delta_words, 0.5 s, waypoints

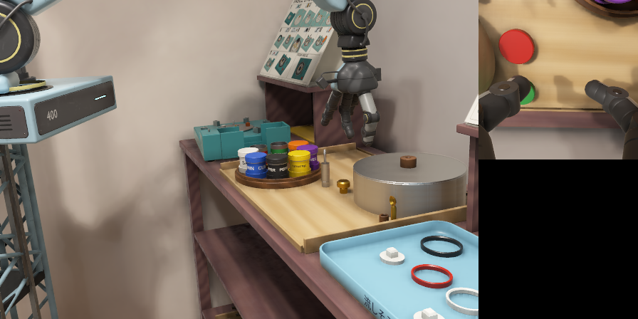R 271 291 1251, 3 100 2, -27 -1 96, 61, tips 0 -43 176, 30 125 157, 0 41 178, -30 125 157. Camera 402, -2 26 97, 100 7 0

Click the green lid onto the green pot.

R right 77 down 48 near 42 tipnear 1 ccw 27 tipleft 2 close 1t500500500i500499501m500500500r500500500
